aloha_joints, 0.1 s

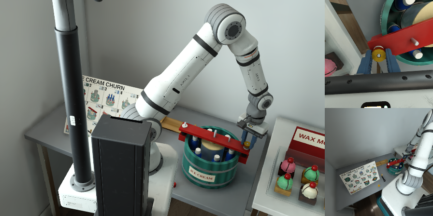R joints 58 33 118 0 29 153, 305 -391 955, 0 0 -100, 52 86 0, 27. Torso joints 599. Base. Camera -750 -182 1852, 80 11 -59, 18 -98 6
[1.009, 0.575, 2.063, 0.000, 0.503, 2.677, 0.25, 0.599, 0.000, 0.000, 0.000]

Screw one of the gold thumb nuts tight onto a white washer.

[1.009, 0.576, 2.063, 0.000, 0.502, 2.857, 0.38, 0.599, 0.000, 0.000, 0.000]
